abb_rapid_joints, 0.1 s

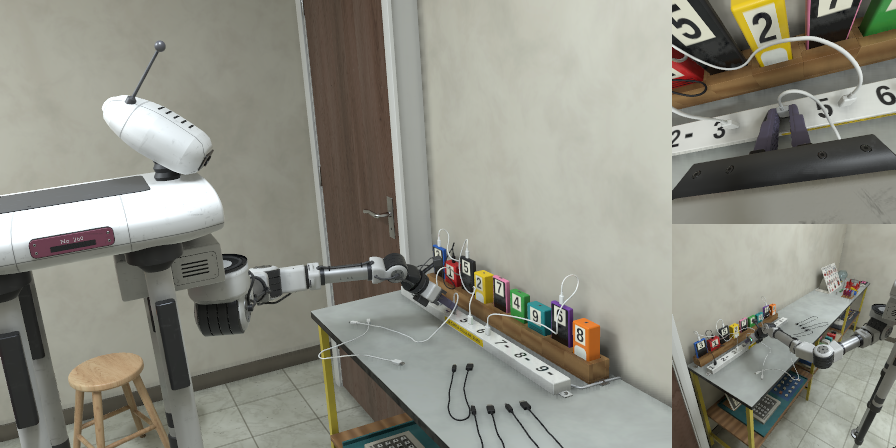R joints -68 79 90 84 -61 -44 -24, 928 248 60, 75 1 -67, 1 -100 0, 16. Torso joints 611. Base. Camera 29 -1390 822, 32 91 -26, 93 -35 -10
MoveAbsJ [-67.7,78.6,89.5,83.7,-60.7,-43.6,-24.2], vmax, fine, tool0;
g_MoveTo 15.8;
Set_torso [611.4];
Set_base [0.0,0.0,0.0];

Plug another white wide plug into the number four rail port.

MoveAbsJ [-67.5,77.7,89.9,83.1,-60.0,-43.0,-24.0], vmax, fine, tool0;
g_MoveTo 0.4;
Set_base [0.1,0.1,0.0];
